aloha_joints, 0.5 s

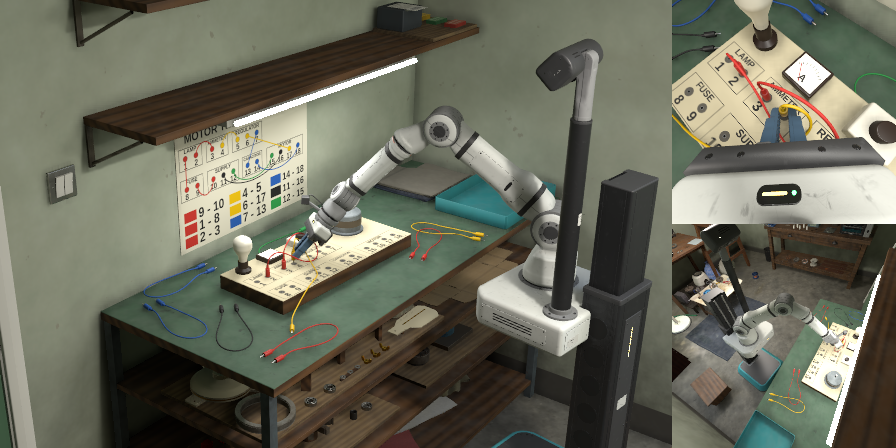R joints -26 47 90 71 20 -94, 684 376 79, 37 53 -76, 82 -57 0, 12. Torso joints 522. Base. Camera -1267 2177 1337, 65 -65 -40, -71 -71 1
[-0.445, 0.828, 1.565, 1.243, 0.344, -1.636, 0.10, 0.522, 0.000, 0.000, 0.000]

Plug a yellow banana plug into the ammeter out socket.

[-0.445, 0.840, 1.564, 1.269, 0.342, -1.664, 0.00, 0.522, 0.000, 0.000, 0.000]
